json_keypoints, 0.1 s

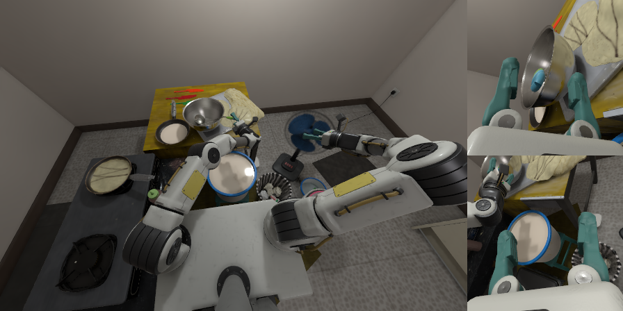R 414 -418 954, 73 49 -47, 42 -87 -26, 72. L 645 -106 860, 94 32 -13, -6 -21 -98, 58. Camera 12 -12 1488, 53 -7 -84, -14 -99 0
{"right": {"points": [326.4, -476.5, 1009.8, 395.2, -377.5, 965.4, 433.8, -457.6, 941.7]}, "left": {"points": [532.2, -144.3, 875.2, 642.2, -113.8, 821.7, 647.1, -97.3, 897.4]}}

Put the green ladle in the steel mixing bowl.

{"right": {"points": [326.1, -476.4, 1009.9, 394.9, -377.4, 965.5, 433.5, -457.5, 941.9]}, "left": {"points": [514.3, -150.9, 879.0, 624.3, -120.3, 825.5, 629.2, -103.8, 901.2]}}
